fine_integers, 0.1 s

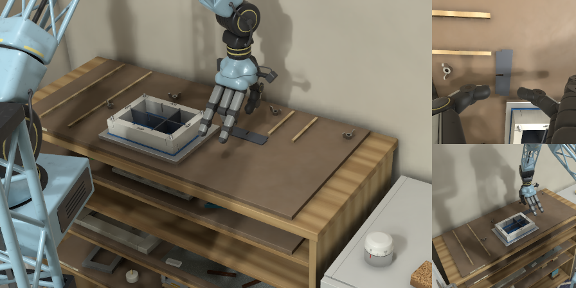R 686 -290 64, -2 1 -100, -93 36 2, 48, tips 0 -37 158, 30 123 159, 0 34 160, -30 125 157. Camera -851 -687 1010, 80 25 -54, 25 -97 -6
68552,-29028,6395,17708,-25809,-323,4788,0,-3685,15774,3034,12306,15851,0,3432,16021,-3034,12475,15685

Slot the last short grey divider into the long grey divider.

68532,-29136,6230,17814,-25759,-234,4829,0,-3706,15792,3034,12501,15653,0,3493,16042,-3034,12468,15692
